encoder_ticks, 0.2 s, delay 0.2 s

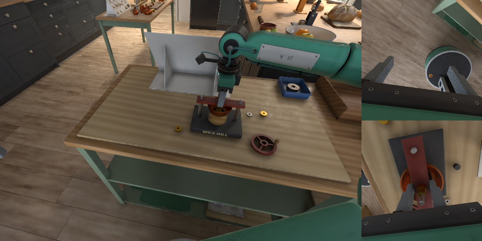R joints 99 51 -94 106 -84 91 -13, 569 -260 139, 0 0 -100, 92 -39 0, 32. L joints 98 81 -81 121 100 -104 42, 436 419 191, 0 0 -100, 0 -100 0, 110. Torso joints 535. Base. Camera 133 -16 527, 68 -15 -72, -21 -98 0
3175,2632,981,3252,1093,3089,1902,32,3158,2969,1132,3428,3185,867,2521,110,535,0,0,2048

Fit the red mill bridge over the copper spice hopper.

3174,2632,981,3251,1092,3088,1902,46,3158,2969,1132,3427,3185,867,2521,110,535,0,0,2048
